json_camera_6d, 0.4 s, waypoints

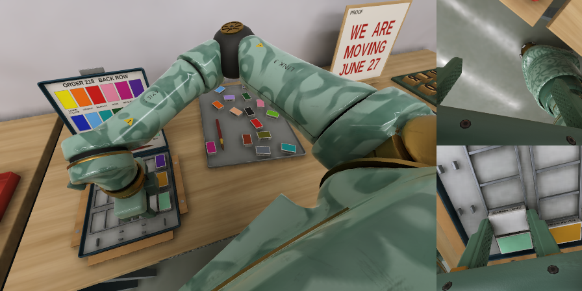R -168 142 406, 1 60 80, -29 -76 58, 43. L -452 272 97, 0 61 80, 78 -50 38, 110. Base. Head -39 53. Camera 436, 0 -61 -80
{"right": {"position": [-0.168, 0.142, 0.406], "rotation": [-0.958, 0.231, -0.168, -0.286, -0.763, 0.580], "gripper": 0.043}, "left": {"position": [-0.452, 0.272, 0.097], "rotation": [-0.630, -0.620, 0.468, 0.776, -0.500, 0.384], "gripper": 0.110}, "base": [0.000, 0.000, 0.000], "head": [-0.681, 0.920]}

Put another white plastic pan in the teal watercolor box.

{"right": {"position": [-0.167, 0.149, 0.416], "rotation": [-0.954, 0.246, -0.174, -0.301, -0.758, 0.579], "gripper": 0.030}, "left": {"position": [-0.451, 0.273, 0.098], "rotation": [-0.629, -0.618, 0.471, 0.777, -0.501, 0.381], "gripper": 0.110}, "base": [0.000, 0.000, 0.000], "head": [-0.678, 0.920]}
